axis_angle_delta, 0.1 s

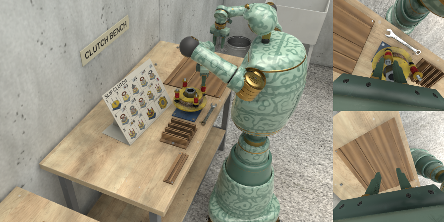R 369 -390 216, 0 0 -100, -98 20 0, 43. L 339 -39 164, 0 0 -100, -30 95 0, 25. Base. Camera -143 1514 1273, 32 -70 -63, -91 -41 -1

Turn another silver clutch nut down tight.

right position: 0.0 0.0 0.0
left position: 0.0 -0.1 0.0; rotation: 0.04 0.03 -1.00 0.5; gripper: 0.0
base: 0.0 0.0 0.0
